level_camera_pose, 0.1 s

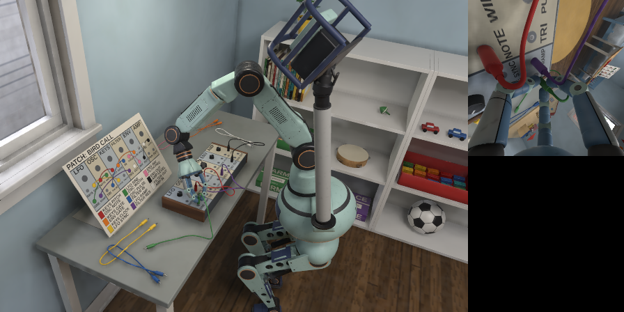R -67 959 1063, 37 71 -60, 36 -70 -61, 12, tips 0 -19 147, 11 3 146, -11 2 146. Base. Camera 1787, 4 58 81, 100 -7 0
R483740516537571440536430439012t500500500i500500500m500500500 B500500500

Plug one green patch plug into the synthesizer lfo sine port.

R483741516537571440536430439000t500501500i483495491m516495492
